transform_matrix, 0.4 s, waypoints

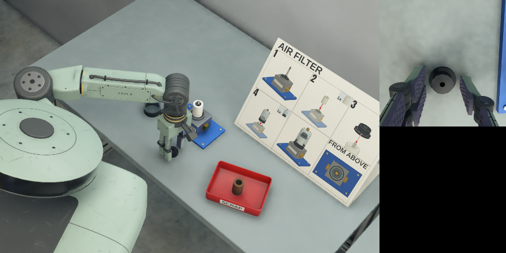R 623 -106 876, 0 0 -100, 86 -51 0, 42. Base. Camera -441 -416 2341, 61 15 -78, 31 -95 6
matrix: 0.511 0.859 -0.002 0.623 0.859 -0.511 0.000 -0.106 -0.001 -0.002 -1.000 0.876; gripper: 0.042
base: 0.000 0.000 0.000

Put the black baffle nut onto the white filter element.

matrix: 0.504 0.864 -0.002 0.623 0.864 -0.504 0.000 -0.105 -0.001 -0.001 -1.000 0.876; gripper: 0.017
